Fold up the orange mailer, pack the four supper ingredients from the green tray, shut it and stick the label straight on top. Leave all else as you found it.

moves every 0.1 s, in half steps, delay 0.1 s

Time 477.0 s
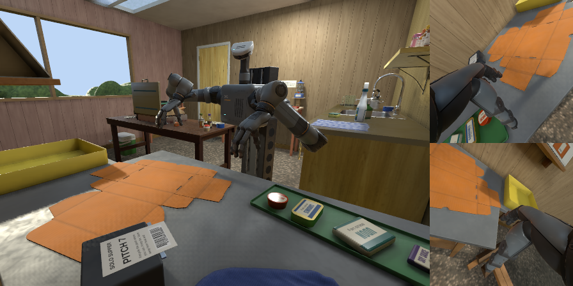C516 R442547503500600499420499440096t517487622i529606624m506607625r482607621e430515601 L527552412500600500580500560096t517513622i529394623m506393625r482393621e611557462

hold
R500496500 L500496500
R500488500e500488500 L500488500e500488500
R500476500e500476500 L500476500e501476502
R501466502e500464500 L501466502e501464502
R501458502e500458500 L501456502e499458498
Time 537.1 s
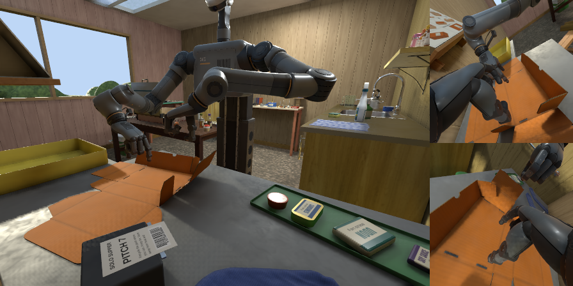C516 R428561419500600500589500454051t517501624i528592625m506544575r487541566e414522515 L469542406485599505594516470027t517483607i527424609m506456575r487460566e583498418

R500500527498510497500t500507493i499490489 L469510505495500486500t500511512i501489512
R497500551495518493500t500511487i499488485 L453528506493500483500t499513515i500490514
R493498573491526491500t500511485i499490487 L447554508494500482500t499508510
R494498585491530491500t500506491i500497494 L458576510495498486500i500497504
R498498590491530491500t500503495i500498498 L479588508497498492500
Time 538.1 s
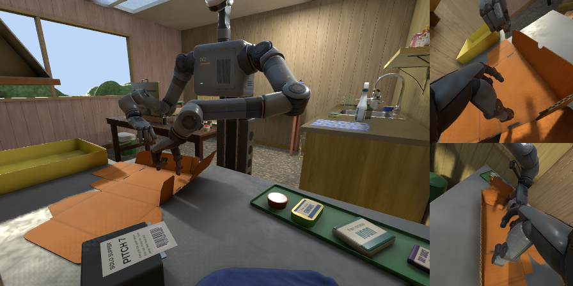C516 R426561453511598486562482424024t517518608i526573608m506544574r487540566e427530561 L457573407501600500595500470047t516497623i528410625m506456575r487460566e565510418

R474566529493510493500 L500532500
R474560499493506493500 L500520500
R479538478490504493500 L499516498
R485516476489504495500 L500510500
R494506487493502497500 Lt500499501
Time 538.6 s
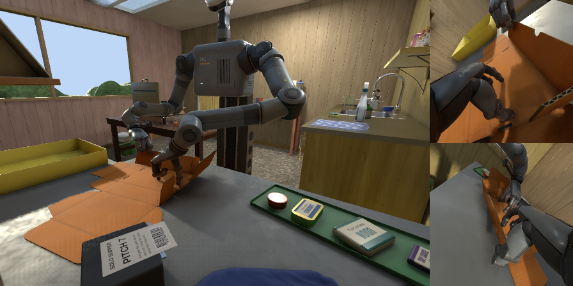C516 R420575458516596476552472420027t517516607i527576609m506544575r487541567e434530568 L457581408500600500596500470049t517498623i528410625m506456575r487460566e563513420

hold
R499500498
hold
hold
R493486476500492500500 L502520499t500499500
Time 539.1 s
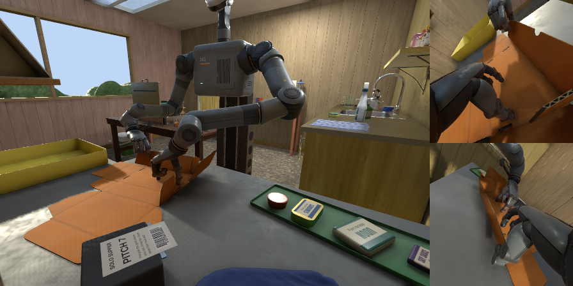C516 R419575457517595473551469420027t517516607i527576609m506544575r487541567e434531567 L457581408501600499595499470048t517498624i528410625m506456575r487460566e563513420

R488474455500486500500 L503528500
R494470443502482499500 L504530499i500499501
R508474445502480499500 Lt500496501
R525476448500480500500t500501500 Lt500495501i500497501
R538480456500480500500
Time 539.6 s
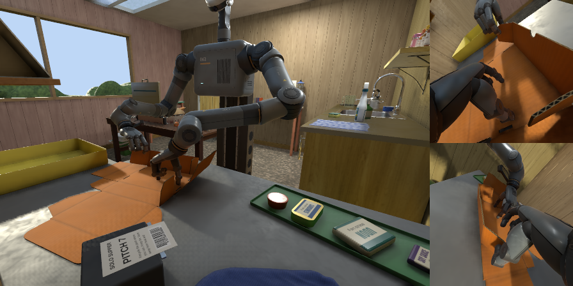C516 R420569446521595476562469429028t517516608i527576609m506544575r487541567e426531555 L456581408500600500595500470050t517500623i527412625m506456575r487460566e562513420

R546488468500482500500 Lt500496501i500498500
R550496477500482500500 L506532498t500492501i500505500m500500499r500500499
R550502487500484500500 Lt500485500i499512499m500500497r500500497
R548508495502484499500t500501499e510508490 Lt501476499i499520498
R546514502502486499500 Lt501476500i499519499m500500497r500500497
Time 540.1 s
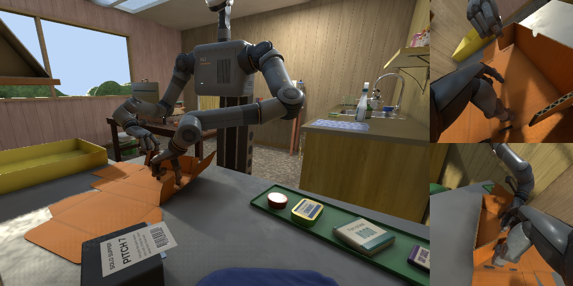C516 R433567440524595480574469440027t517516608i527576609m506544575r487541567e424531547 L456581408500600500595500470049t517500623i527413625m506456573r487460564e562513420

R543518509502486499500 Lt501479500i499515499m500500497r500500497
R535522515500486500500 Lt501486500i500505500m500500497
R528520515500486500500 Lt500492500i500498500m500500497r500500497
R507498503503492500500 Lt500497500i501494500m500500497
R487474485504498502500 Lt499500500i501492500m500500497r500499497
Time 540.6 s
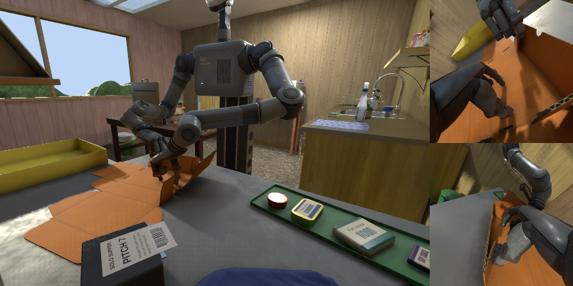C516 R443571444526595483581469450027t517517607i527576609m506544575r487541567e426533547 L456581408501600499596499471035t518491624i526424625m506456568r487460560e562513420

R461452466505502507500 Lt499502501i501491501r500499499
R444442456506504508500 Lt499503500i501491501m500500501r500499501
R424460451505508507500 Lt499504500i501490501m500500502r500500502
R408486453506512505500 Lt499505500m500500503r500500503
R402502455506512505500t500499501 Li501490500m500500503r500500503
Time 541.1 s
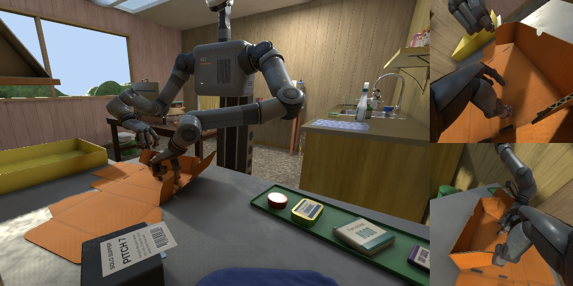C516 R430560435520597486580476445026t517517607i527576609m506544575r487541567e418529539 L456581408500600499596499470035t518491624i526422625m506456567r487459560e562513420

R402506455505512507500 Lt499505500i501490500m500500503r500500503
R405516452505512507500 Lm500500503
R410526449505512507500 Lr500501502
R419542445505512507500 Lt499504500m500500502
R429556442505510507500
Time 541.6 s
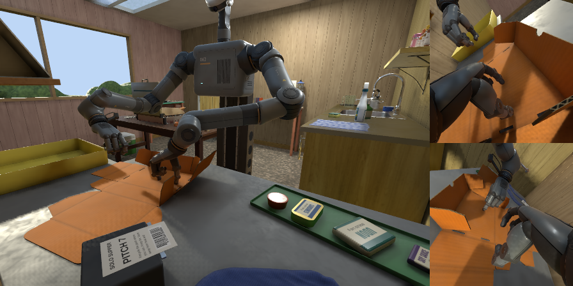C516 R404563424514598489575482436027t517516608i527576609m506544575r487541567e411522525 L456581408500600499595499470039t518492623i527418625m506456572r487459564e562513420

R439568445505510507500 Lr500500501
R450574450505508507500 Lm500500501
R469568470 Li501493500
R488558486
R497546495
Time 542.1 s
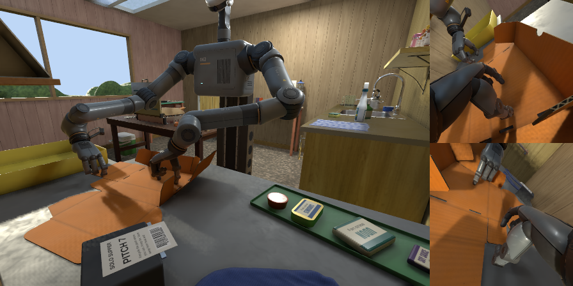C516 R392580413510599492571487431027t517516608i527576609m506544575r487541567e411514504 L456581408501600499595499470039t518492623i527416625m506456573r487460565e562513420

R499534496 Lt499505500
R498520497
R500516497
hold
hold
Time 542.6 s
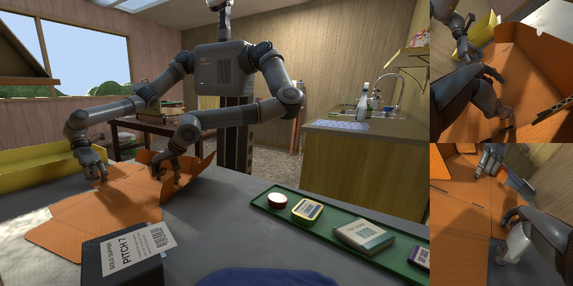C516 R391584413508599492571488431027t518517607i527576609m506544575r487541567e413513501 L456581408500600499596499470040t517492623i527414625m506456573r487460565e561513420

R504510495 L508534497
R508504494 L508538497
R511504492499500498500
R511504492
R510504490
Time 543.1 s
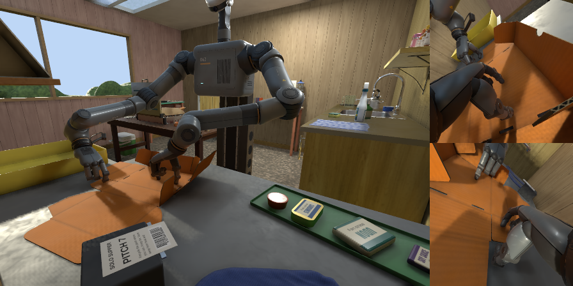C516 R393583412508599491571488431027t517516608i527576609m506544575r487541567e413514502 L456581408500600499595499470041t517493623i527415625m506456573r487460565e561513420

R509506491
hold
hold
hold
R503506493
R504506492
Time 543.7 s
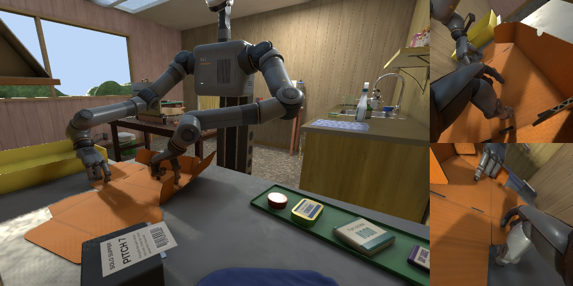C516 R395583412509599491571488431027t517516608i527576609m506544575r487541567e414515502 L456581408500600499595499470041t517493623i527415625m506456573r487460565e561513420

R504506492t500501500
hold
R503506493t501501499
hold
Rt502502499 L510534497
R498504494 L510520497r500500501
L512506496t499505500i500494500m500500501
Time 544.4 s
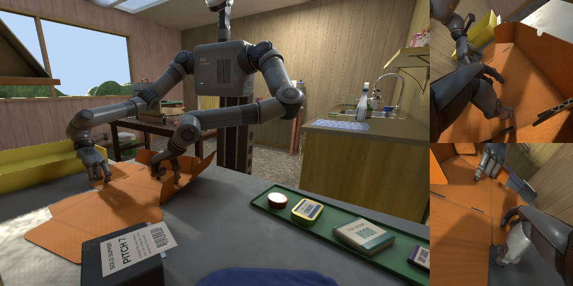C516 R395583412508599491571488431028t517516608i527576609m506544575r487541567e414516503 L456581408501600499595499470041t517493623i527415625m506456573r487460565e561513420

R507502493 L517502496t499507500i500494500r500500501e518490497
R519502492 L521502492t500506500m500500501r500500501
R525502490 L523502491t500505500i500498500m500500501
R525502490 L525502490
R525502490 L524502488
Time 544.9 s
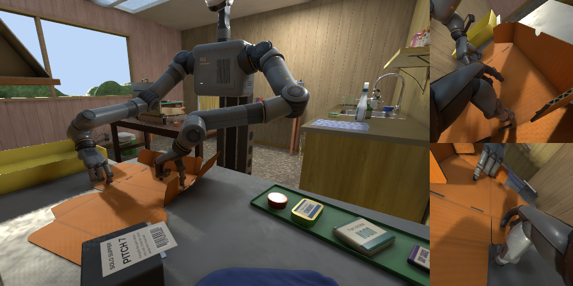C516 R399584409509599491571488431026t518517607i527576609m506544575r487541567e415517503 L461581406501600500596499470052t517500623i528408625m506456575r487460567e566511420

R525502490 L524502488
R523502491 L521502492
R520502493t500500501 L520502493
R511502495 L512510496
R505502497 L503520498t500499500
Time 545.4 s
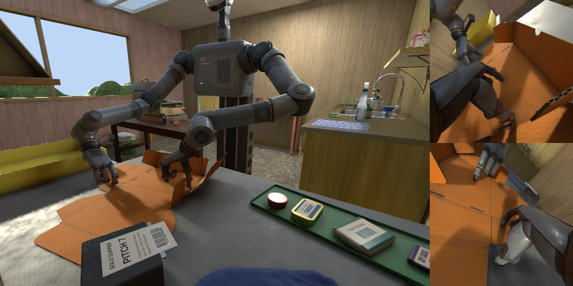C516 R404583407509599491571488431027t517517608i527576609m506544575r487541567e417518503 L466581404500600500596500470052t517501623i528408625m506456575r487460567e570510420

L502528499
L503534498t500497501
L503536498
Rt501501499 Lt500495501
Lt500494501i500498501
Lt500493501i500497501
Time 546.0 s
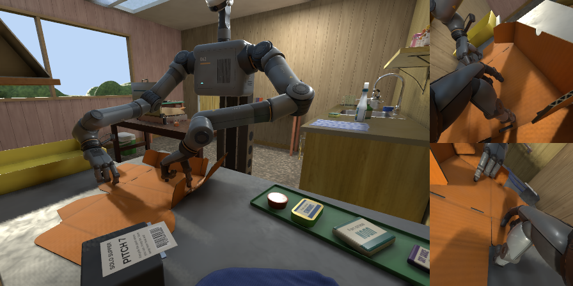C516 R404583408509599491571488431027t516516608i527576609m506544575r487541567e417518503 L466581404500600499595500470054t517504623i528410624m506456575r487460567e569510420

Lt500492501
R504504492t502501499 Lt500492501
R507502490 Lt500494501i500498500
R509498489 Lt500491501i500504500m500500499r500500499
R507494490 Lt500486501i499510500m500500497r500500497
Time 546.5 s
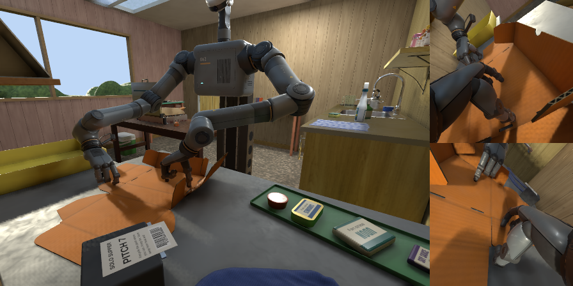C516 R404583408508599491571488431028t516515608i527576609m506544575r487541567e417518503 L466581404499600500595500470054t517503623i528410626m506456575r487460567e570510420

R507486490t503503498 Lt500482501i499513500
R509480491 Lt500483501i499510500m500500497r500500497
R510478490497500495500 Lt500487501i500506500m500500497r500500497
R514476488493500490500t503503498 L509538496t500489501i500504500m500500497r500500497
R518474487490500485500t504504498 Lt500491501i500502500m500500497r500500497
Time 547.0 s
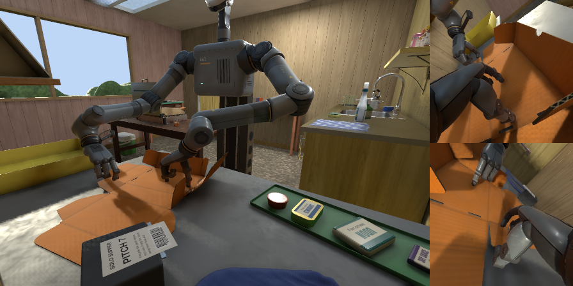C516 R405579408509599490571486431028t516515608i527576609m506544575r487541567e416519505 L465581404500600500595500470052t517503623i527412625m506456571r487460563e569510420

R520474486487500485500 Lt500493501i500500501m500500497r500499498
R523476484486500483500 Lt500494501m500500499r500499500
R526480484484500482500 Lt500495501i500499501m500500501r500500502
R527486483484500482500 Lt500496501i500499500m500500503
R521494485487498482500 Lm500500503r500500503
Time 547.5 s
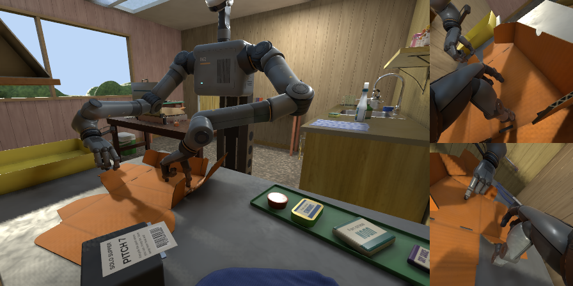C516 R408569406521595478569469434025t518518606i527576609m506544575r487541567e416520508 L465581404500600499595500470051t517501623i527411625m506456568r487459561e569510420

R495512496 Lt500497500i500499500m500500503r500500502
R469532508502502499500t500498501 L507538495r500500502
R459548507 Lt500498500m500500502
R463554504t499497502 Lr500500501
R476548500t499498501
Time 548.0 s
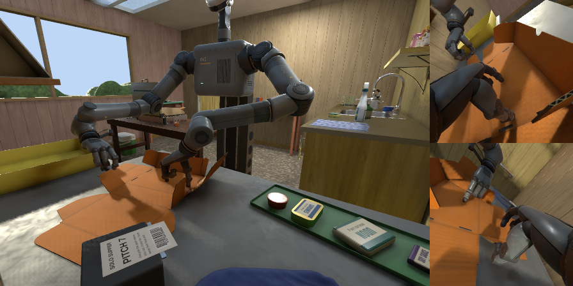C516 R406572407527593474567463436025t519518607i527576609m506544575r487541567e416520507 L466581404500600500595500470051t517500623i528410625m506456572r487459564e569510420

R486538498 L506538498r500500501
R497528495t499499500 Li500499500
R504520492t499500500
R514512488 Lm500500501
R518504485
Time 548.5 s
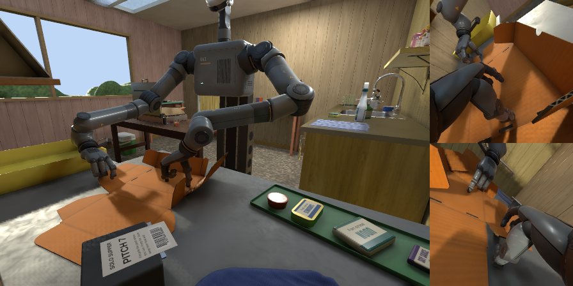C516 R404580407527592474567462436027t518516608i527576609m506544575r487541567e417518502 L466581404500600500595500470051t517501623i527410625m506456573r487459565e569510420

R521494485
R521482485 L508538497
R527472483
R535464477500498500500
R548466471500492500500 L508538497
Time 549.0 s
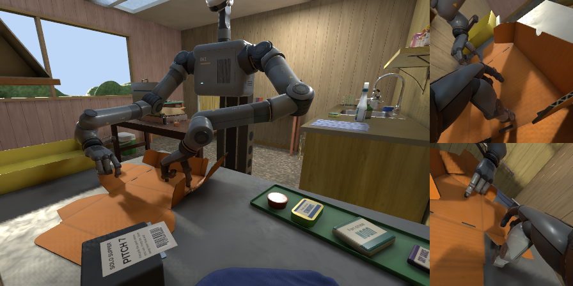C516 R411575404527593474567462436027t517516608i527576609m506544575r487541567e419521506 L465581404500600500595500470051t517501623i527410625m506456574r487459565e569510420

R558472464502486499500
R563488460502482499500
R564506459502482499500
R559526465
R549542472
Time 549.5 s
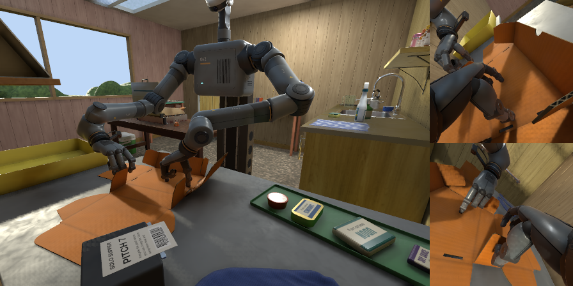C516 R428570396530593478575462445027t517516608i527576609m506544575r487541567e424519497 L465581404500600500595500470051t517501623i527410625m506456574r487459565e569510420

R535548480500500500500
R521540485
R503506493
R487468499
R469434508502496503500
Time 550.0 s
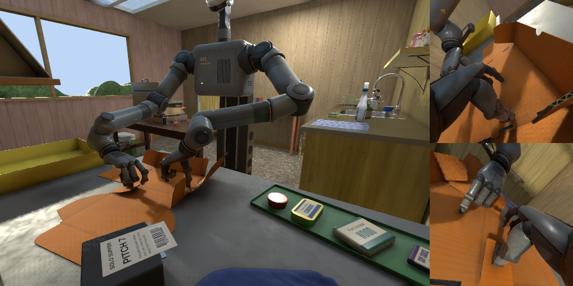C516 R435577393530593478575462446027t517517608i527576609m506544575r487541567e427519494 L466581404500600500595500470051t517501623i528410625m506456574r487459565e569510420

R457418516505490507500
R442430532508488511500
R427454549511490512500e450484530
R419484562511492512500e453490541
R419504569510494510500
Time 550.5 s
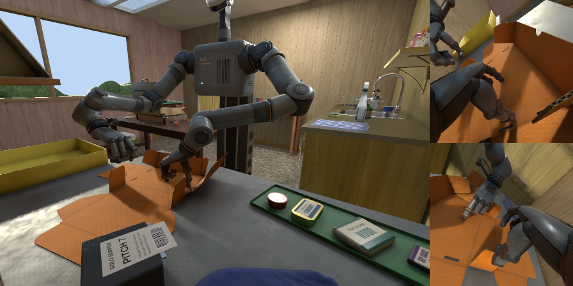C516 R420558404523596485582473450027t517517608i527576609m506544575r487541567e415517504 L466581404500600500595500470051t517501623i528410625m506456574r487459565e569510420

R422518573507494510500
R424526573507494510500
R434542573507494510500
R446558575507494507500
R457570570506496505500
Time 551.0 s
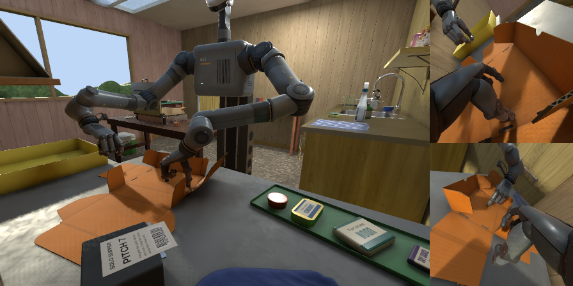C516 R400565425514599491587484453027t517517608i527576609m506544575r487541567e409518517 L466581404500600500595500470051t517501623i528410625m506456574r487459565e569510419

R462574564503496505500
R476570539502496503500
R489560515
R496546501
R497532495
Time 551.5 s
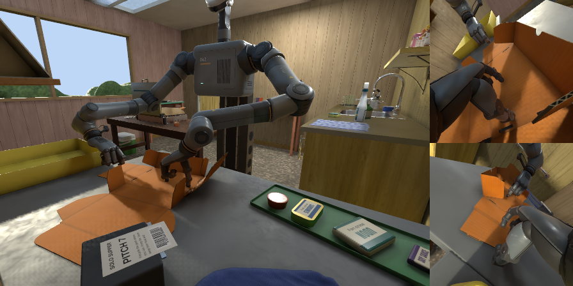C516 R394580438511599494588487455027t517517608i527576609m506544575r487541567e409520522 L466581404500600500595500470051t517501623i527410625m506456574r487459565e569510420

R498518494
hold
hold
R503506493
R506502491
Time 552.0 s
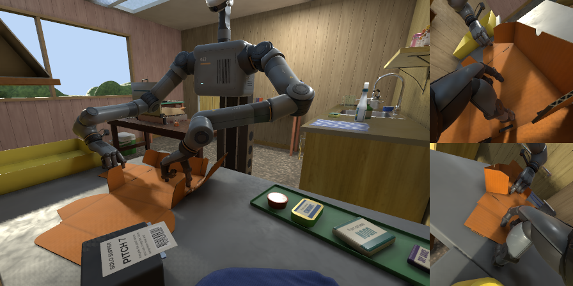C516 R394584438511599494588488455027t517517607i527576609m506544575r487541567e410520521 L466581404500600499595500470051t517501623i528410625m506456574r487459565e569510419

R506502491
R504504492
R506504491
R507504490
hold
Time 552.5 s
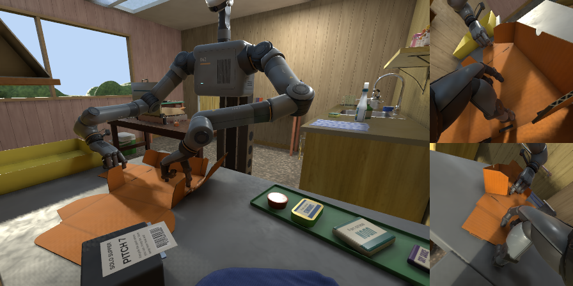C516 R395583437511599494588488455028t517516608i527576609m506544575r487541567e410521521 L466581404500600500595500470051t517501623i527410625m506456574r487459565e569510419

hold
R506504491
R507504493
R507504493t500503499
R506502491
R506498491
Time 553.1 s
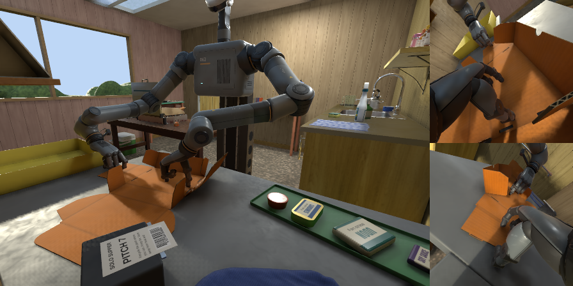C516 R395583437511599494588488455029t517515608i527576609m506544575r487541567e410521521 L465581404500600500595500470051t517501623i527411625m506456574r487459565e569510419

R506492491
R507488490t501504498
R507484490t501505498
R510480490
R514478488499500496500
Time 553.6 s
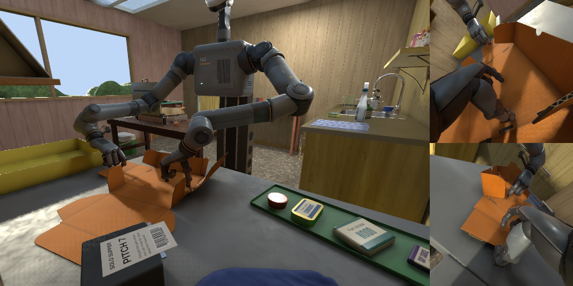C516 R396579437511599494588488455028t517515608i527576609m506544575r487541567e410521523 L465581404500600500595500470051t517501623i527411625m506456574r487459565e569510420

R517478486498498494500t501505498
R520478486497498492500
R523476484497500490500t501505498
R526478484497500490500t501505498
R529482482496500491500t501505498
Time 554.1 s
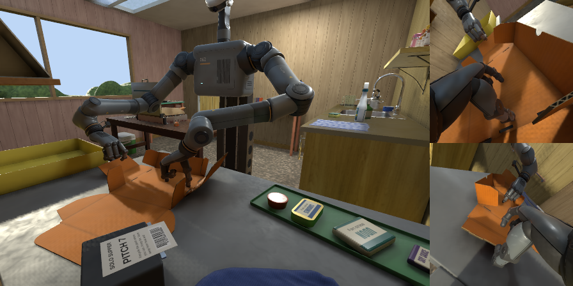C516 R398572436515598491588482455027t517517607i527576609m506544575r487541567e409521524 L465581404500600500595500470051t517501623i527411625m506456574r487459565e569510420

R529490482497500492500
R521500485
R512508489t500501500
Rt499499501
Rt499498501
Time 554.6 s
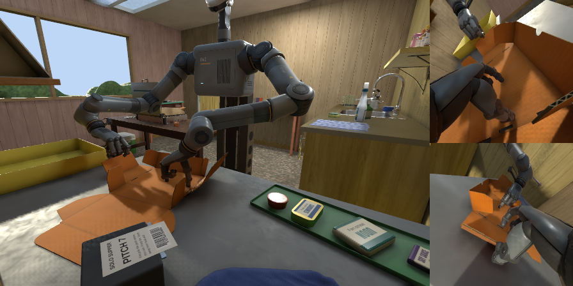C516 R402568434518598490587479455023t518520606i527576609m506544575r487541567e410521524 L466581404500600499595500470051t517501623i527410625m506456574r487459565e569510420

hold
Rt499498502
R487520499t499498502
R460530509503500500500
R454544511t499498501
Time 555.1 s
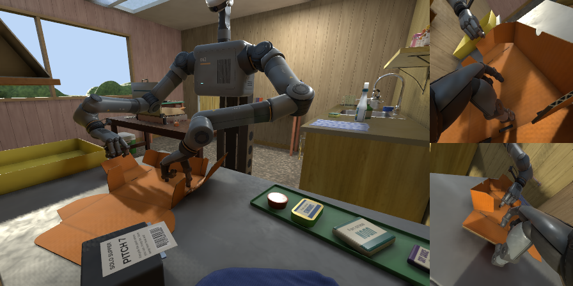C516 R400570436518598490587479455026t517517608i527576609m506544575r487541567e410521524 L466581404500600499595500470051t517501623i528410625m506456574r487459565e569510420

R461556508502500503500t500499500
R481554501
R495540496
R510526490
R522512487
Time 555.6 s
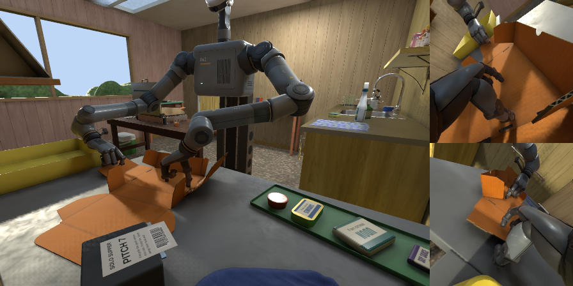C516 R395581437517598491587481455028t517516608i527576609m506544575r487541567e410520520 L466581404500600500595500470051t517501623i528410625m506456574r487459565e569510420

R527496483499500498500
R524480483498500494500
R524456478496500491500
R528436473496500491500
R537426469497500490500t500501500
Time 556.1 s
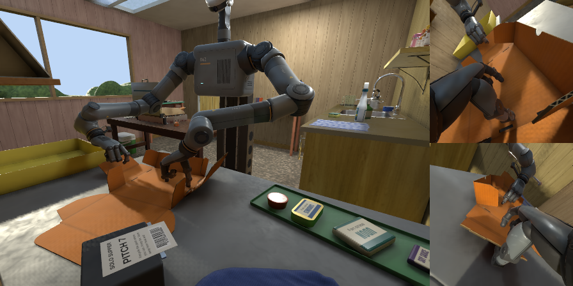C516 R403572433521597488586475456028t518516608i527576609m506544575r487541567e411522522 L465581404500600500595500470051t517501623i527410625m506456574r487459565e569510419

R548424461496500488500
R560428450495500489500t499501499
R570438443495500489500
R578456440496500488500t499501499
R584474438497498490500
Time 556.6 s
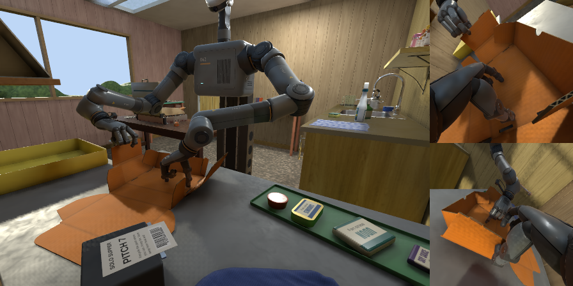C516 R420554422531594484583465457027t517516607i527576609m506544575r487541567e414523518 L466581404500600500595500470051t517501623i527410625m506456574r487459565e569510419

R585494440498498494500
R582510442
R548514456
R497508475501502502500
R452504485503502505500
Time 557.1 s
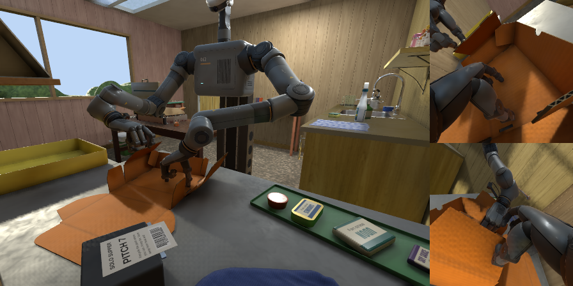C516 R435553411533593484583464458027t517517607i527576609m506544575r487541567e419524510 L466581404500600500595500470051t517500623i528410625m506456574r487459565e569510419

R426500482503500508500
R423504474506500513500
R433510464511502519500
R449516455515504524500t499500501
R461522452514506527500t500500501
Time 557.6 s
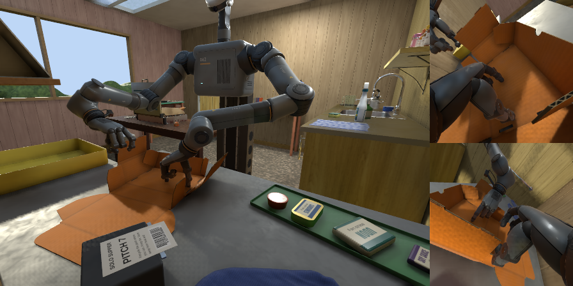C516 R418554405519598490586479454027t517517607i527576609m506544575r487541567e414514500 L466581404500600500595500470051t517501623i528410625m506456574r487459565e569510420

R472522456513506525500
R478520462512504521500
R486514473508504514500
R492508486
hold
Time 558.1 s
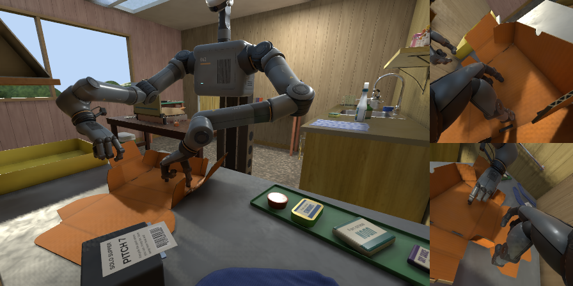C516 R413557398504600498586496450027t517517608i527576609m506544575r487541567e415507491 L466581404500600500595500470051t517501623i528410625m506456574r487459565e569510420

hold
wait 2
R497506492
R496508491
R496508491
hold
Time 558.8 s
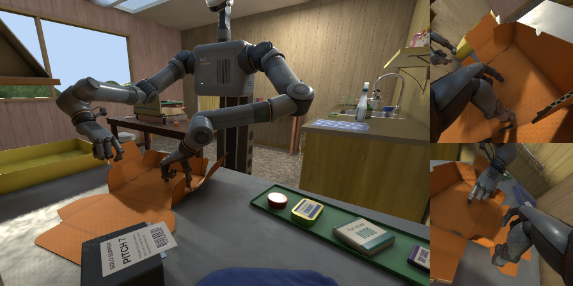C516 R412558397503600498586496450027t517517608i527576609m506544575r487541567e416506490 L466581404500600500595500470051t517501623i528410625m506456574r487459565e569510419

hold
hold
R498522494502502503500t500506500i499495500
R498540494503504505500
R498552494503506505500i499495500
R497552495i499495500
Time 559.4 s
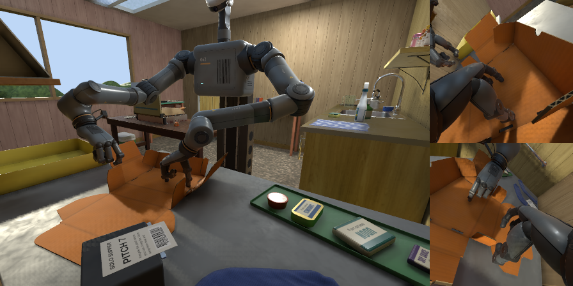C516 R412563397501600499585499448020t517521608i526572609m506544575r487541567e417507489 L466581404500600500595500470051t517501623i528410625m506456574r487459565e569510419

R498548494i499495500
R498538494t500501500i499495500
R498522494t500502500i499495500
Rt500504500i499495500
Ri499495500
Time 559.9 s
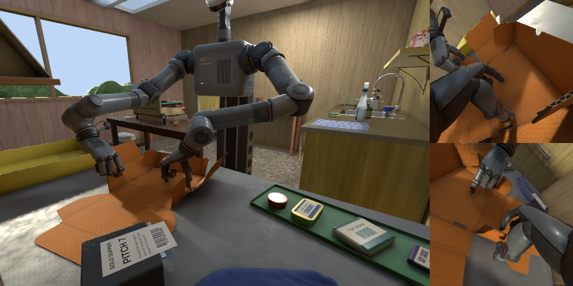C516 R412571397500600499585500447014t517524608i526565609m506544575r487541567e419508488 L466581404500600500595500470051t517501623i528410625m506456574r487459565e569510419

R497506495t500504499i499494499
Rt500504499i499494499
Ri500495500
Rt500503500i500495500
Rt500503500i500495500
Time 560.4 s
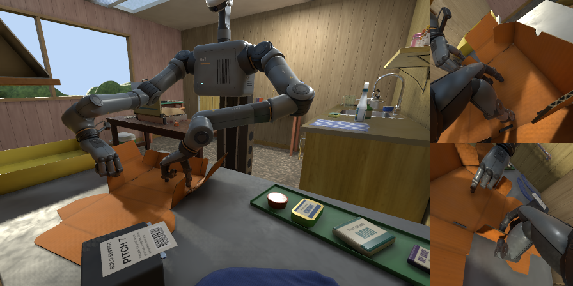C516 R412571397500600499585500447003t517530607i525556609m506544575r487541567e419508488 L466581404500600500595500470051t517501623i528410625m506456574r487459565e569510419

Rt500504500i500495500
Rt500505500
Rt500505500
Rt500500499
Rt501505497i500493496m500500498r500500498
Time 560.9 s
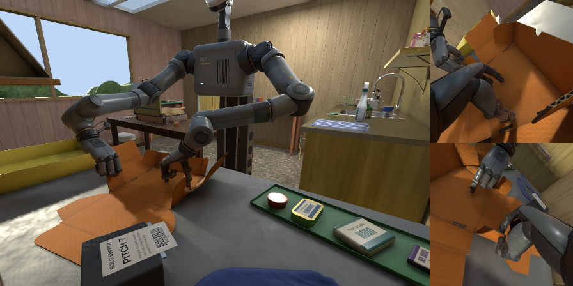C516 R412571397500600499585500447000t517534608i524551609m506544575r487541567e419508488 L466581404500600500595500470051t517501623i528410625m506456574r487459565e569510419

R498504497t502511494i499488491m500500497r500500497
R500500500497502500500t503516492i499485489m500500497
R502494506496504501500m500500497r500500497
R505490514493506500500t503516492i499484488m500500497r500500497
R507488520491506501500m500500497r500500497e482536562
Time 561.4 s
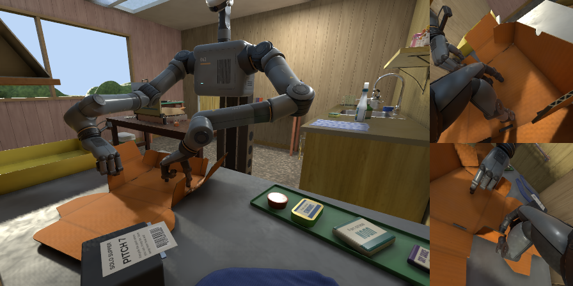C516 R413570398500600496584498446000t517536607i524550609m506544571r487541563e418513494 L466581404500600500595500470051t517501623i528410625m506456574r487459565e569510419

R509490523491508501500t502515492m500500497r500500497e483534566
R511492526488508501500m500500497r500500497e490536566
R513494532488508501500
R513498535488508501500i499484487m500500497r500501497
R514504534488510501500
